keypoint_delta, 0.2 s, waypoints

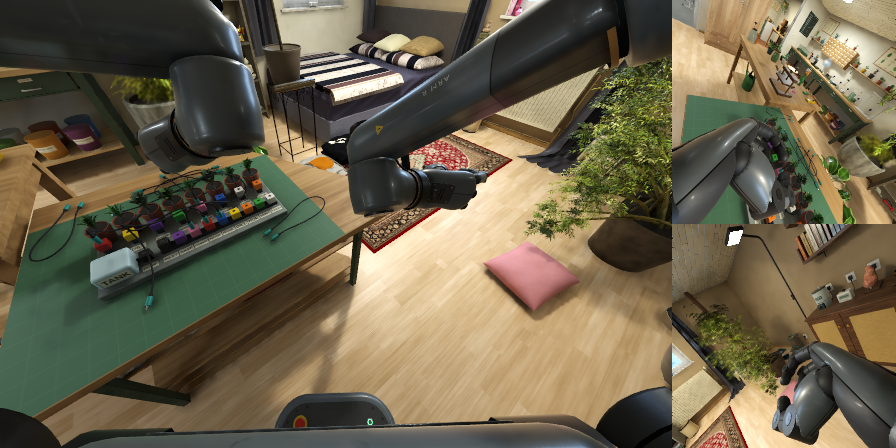R 233 261 378, 41 35 84, 90 1 -44, 5, tips 17 31 107, 25 62 109, 6 44 75, -13 40 66. L -253 180 372, -21 40 89, 90 -27 33, 5, tips 17 -31 108, 25 -61 109, 6 -44 75, -13 -40 66. Base. Head -1 47. Camera 525, 0 74 68, 100 0 0

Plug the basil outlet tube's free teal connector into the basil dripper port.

R499500500504500498496500502t499500500i500500500m500500500r500500500 L499500500495502498503499501t500500500i501500500m500500500r500500500 B500500524
